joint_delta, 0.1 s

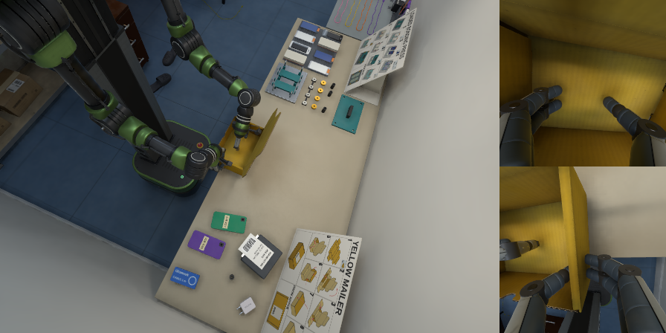R joints 6 -2 95 53 -91 84, 478 -145 898, 14 22 -97, 0 -98 -22, 4, tips 0 -11 143, 12 10 145, -12 10 145. L joints -18 10 80 43 -74 104, 512 -5 873, 3 -8 -100, 4 -100 8, 60, tips 0 39 145, 12 -38 147, -12 -38 146. Torso joints 748. Base. Camera 680 -490 1887, -7 36 -93, 92 39 8

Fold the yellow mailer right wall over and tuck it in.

R496498505496502503496t500517491i500483492m500482491 L506496483522516471499t500500500i500500501m500502502
